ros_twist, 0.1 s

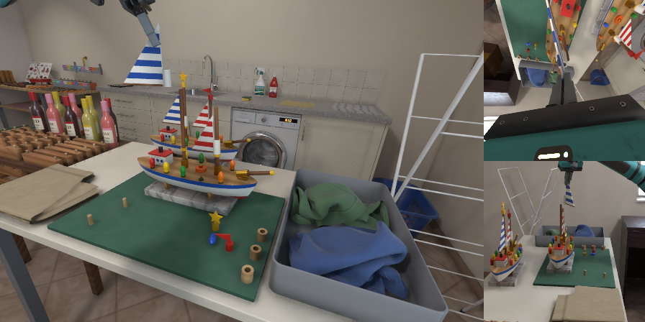R 808 127 480, 22 -36 -91, 85 52 0, 2. Base. Camera 276 -338 443, 86 33 -40, 38 -92 5

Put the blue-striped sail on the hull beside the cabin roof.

twist: {linear: {x: 0.057, y: -0.051, z: -0.014}, angular: {x: 0.01, y: -0.02, z: 0.07}}
gripper: {position: 0.000}
cmd_vel: {linear: {x: 0.000, y: 0.000}, angular: {z: 0.00}}
